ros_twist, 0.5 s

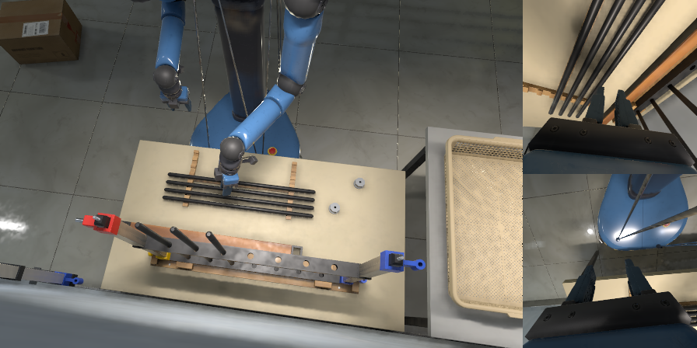R 140 -209 737, -7 0 -100, -8 100 1, 54. L 447 18 737, 31 -14 -94, 89 39 24, 22. Base. Camera 820 217 2010, -33 -6 -94, -13 99 -2

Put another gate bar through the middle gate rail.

right_twist: {linear: {x: 0.000, y: 0.000, z: 0.000}, angular: {x: 0.00, y: 0.00, z: 0.00}}
right_gripper: {position: 0.054}
left_twist: {linear: {x: -0.115, y: -0.011, z: -0.126}, angular: {x: 0.36, y: 0.49, z: -0.64}}
left_gripper: {position: 0.022}
cmd_vel: {linear: {x: 0.000, y: 0.000}, angular: {z: 0.000}}
